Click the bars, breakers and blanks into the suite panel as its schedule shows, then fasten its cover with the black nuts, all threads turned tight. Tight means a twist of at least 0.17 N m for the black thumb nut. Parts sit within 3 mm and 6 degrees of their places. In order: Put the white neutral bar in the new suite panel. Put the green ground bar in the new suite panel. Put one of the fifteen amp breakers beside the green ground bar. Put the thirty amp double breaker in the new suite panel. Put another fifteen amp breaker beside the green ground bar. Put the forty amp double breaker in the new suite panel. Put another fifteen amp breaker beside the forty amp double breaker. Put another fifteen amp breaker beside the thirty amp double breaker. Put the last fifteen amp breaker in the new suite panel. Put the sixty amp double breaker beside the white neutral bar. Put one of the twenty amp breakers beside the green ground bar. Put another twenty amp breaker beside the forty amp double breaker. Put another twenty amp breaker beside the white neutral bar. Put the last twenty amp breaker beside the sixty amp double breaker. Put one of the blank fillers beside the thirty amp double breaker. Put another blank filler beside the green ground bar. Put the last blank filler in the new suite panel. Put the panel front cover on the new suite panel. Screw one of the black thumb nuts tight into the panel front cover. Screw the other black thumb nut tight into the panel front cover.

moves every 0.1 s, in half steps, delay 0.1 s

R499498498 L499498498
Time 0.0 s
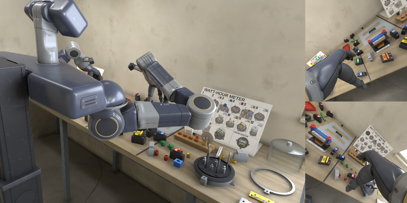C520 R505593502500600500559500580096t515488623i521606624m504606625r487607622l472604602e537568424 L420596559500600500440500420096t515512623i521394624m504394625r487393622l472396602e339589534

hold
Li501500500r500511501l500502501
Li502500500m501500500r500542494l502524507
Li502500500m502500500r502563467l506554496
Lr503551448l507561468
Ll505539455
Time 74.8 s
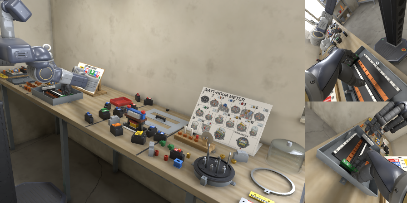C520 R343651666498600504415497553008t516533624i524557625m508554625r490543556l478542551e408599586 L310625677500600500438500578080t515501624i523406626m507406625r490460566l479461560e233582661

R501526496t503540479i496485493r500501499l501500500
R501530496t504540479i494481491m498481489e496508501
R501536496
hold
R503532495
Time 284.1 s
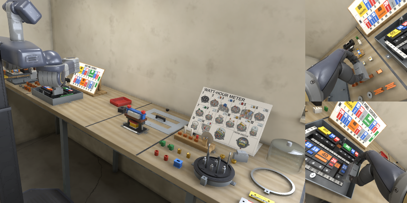C520 R330636661500600500562500579039t515517624i523571625m506570625r489543556l478542551e379577594 L256627728500600500436500423038t515483625i524429626m507429625r490457556l478458551e240586633

R501538496e494514499
R501534496
R500528498
R500522498
R501516496
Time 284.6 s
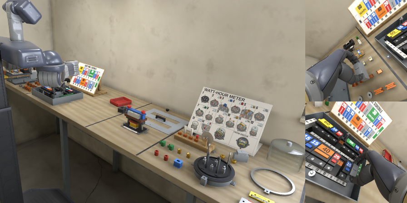C520 R330645661499600500562500579039t515517624i523571625m506570625r489543556l478542551e378581594 L256627728500600500436500423038t515483625i524429626m507429625r490457556l478458551e240587633

R501520496
R503526497 Lt500478495m499510497
R503530497
R501532496
R501538494
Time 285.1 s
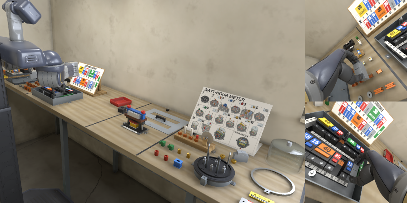C520 R330647661499600501562500579039t515516624i523570625m506570625r489543556l478542551e377583594 L256627727500600500436500423038t514483624i524429626m506429625r490457556l478458551e241586633

hold
hold
R501524494
R501508494499498498500
R501500494
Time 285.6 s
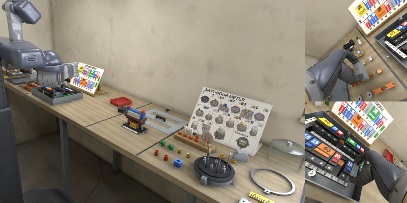C520 R330647661498600500562501579039t515516624i523570625m506570624r489543556l478542551e377583594 L256627727500600500436500423038t514483624i524429626m506429625r490457556l478458551e241587634

R501492494
R501490494
Ri499490498m500490497
R501492496 Lt503478495i499511497
hold
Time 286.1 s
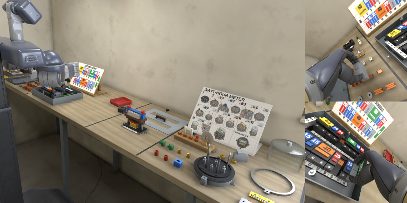C520 R330647661499600500561501579039t516517625i523571625m506570625r489543556l478542551e378583594 L256627728500600500436500423038t514483624i524429626m506429625r490457556l478458551e240587633

hold
R501498496
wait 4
R501498496
Rt500521495i499489497m499489496
hold
Rt500520496
R501496496t500510499i500495499m500495499
R501494496t501500500i500501500m501500500
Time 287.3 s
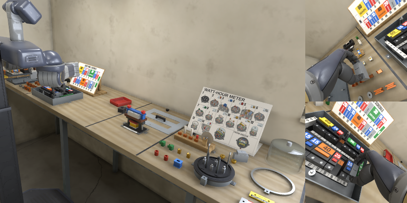C520 R330647661499600500561501579039t515517624i524571625m506570625r489543556l478542551e378583594 L256627728500600500436500423038t515483624i524429625m506429625r490457556l478458551e240587633

Rt500499500i500502500m500502500
Rt500498500i500503500m500503500
Rt500497500i500504500m500504500
Rt500493500i500509500m500510500r500499502l500499502
Rt499486500i500516500m500517500r501497504l501498503
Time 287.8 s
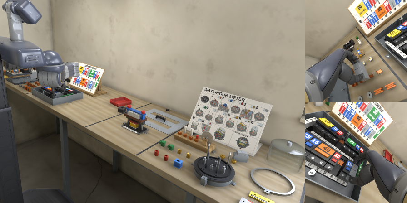C520 R330646661499600500561500579047t516513625i524575625m507575626r489543556l478542551e378583594 L256627728500600500436500423038t515483624i524429625m506429625r490457556l478458551e240586633

Rt499486500i500517500m500518500r500498506l501497504
Rt500491500i500512500r500499504l501499505
hold
Rr500500502l500501503
Rt500501500r500500502l500500502
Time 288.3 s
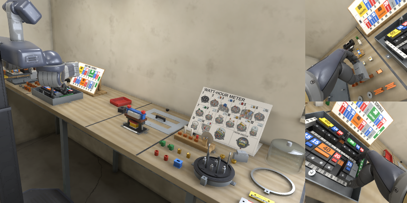C520 R330646661499600500561500579081t515498625i524594626m507594626r490540563l478539558e378583594 L256627728500600500436500423038t515483624i524429625m506429625r490457556l478458551e240587633

Rr500500502
Rr500500502
R501484496r500500502
R501460496
R513432489500502500500
R531410477500504500500e537454501 Le503498505
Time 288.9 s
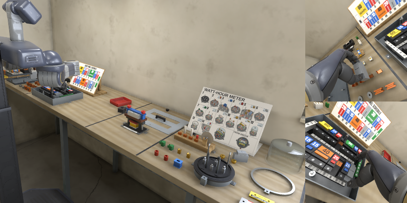C520 R330640661499600500561500579080t515500625i524594626m507594626r490540566l478539559e379581594 L256627728500600500436500423038t515483624i524429625m506429625r490457556l478458551e240587633

R564410460500508500500e569448495
R598428440500514500500e601462484
R622454426500516500500e621478471
R632480420498518500500e622486459
R635494417498518500500e623496445
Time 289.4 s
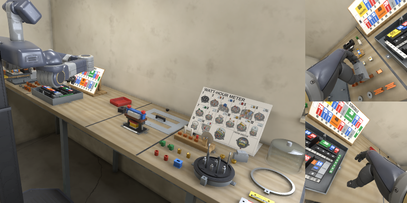C520 R354622647499600501569500572080t515500625i524594626m507594626r490540566l478539559e401571591 L256627728500600500436500423038t515483624i524429625m506429625r490457556l478458551e240586633

R635498417498518500500e618504433
R635500417498518500500e611504421
R635502417498518500500e604498407
R635500417498518500500e595500396
R635500417498518500500e585502383
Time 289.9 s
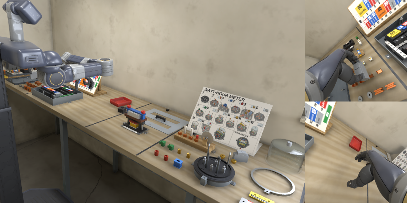C520 R390622625499600501580500560080t515500625i524594626m507594626r490540566l478539559e433570570 L256627728500600500436500423038t515483624i524429625m506429625r490457556l478458551e240586633

R634500419500518500500e574498370
R632500418500518500500e560498361
R632498418498518500500e542496358
R632498418499518498500e526498356
R634498419500518498500e509502358
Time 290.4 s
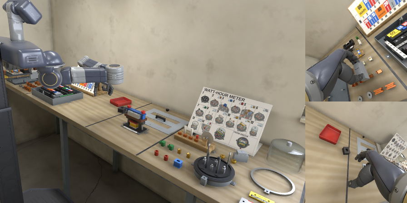C520 R427622603499600500589501545080t515500625i524594626m507594626r490540566l478539559e452570534 L256627728500600500436500423038t515483624i524429625m506429625r490457556l478458551e240586633

R634498419500518500500e496504363
R634500419500518500500e485506374
R632500418500518498500e477508389
R632498418500518498500e472506406
R632500418500518500500e472510423
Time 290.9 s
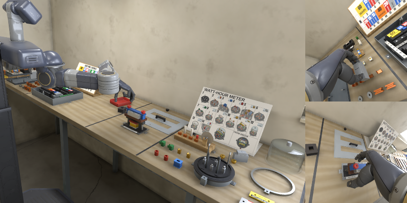C520 R464622582500600501595500530080t515500625i524594626m507594626r490540566l478539559e450571497 L256627727500600500436500423038t515483624i524429625m506429625r490457556l478458551e241586633

R634500419500518500500e476510442
R634500419499518498500e481506460
R632500418499516498500e486504474
R632498420500516498500e494504490
R632498420500518498500e501508502
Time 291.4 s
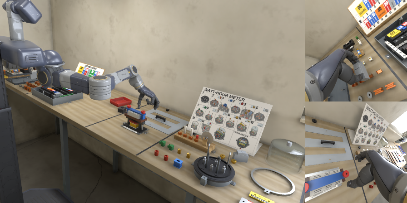C520 R500622560500600500599500514080t515500625i524594626m507594626r490540566l478539559e444573483 L256627727500600500436500423038t515483624i524429625m506429625r490457556l478458551e241586633

R632496420500518498500e508506517
R629498423500518498500e517508531
R626498427500518498500e524506545
R611500435500514498500e524504552
R589502450500512498500e523506557
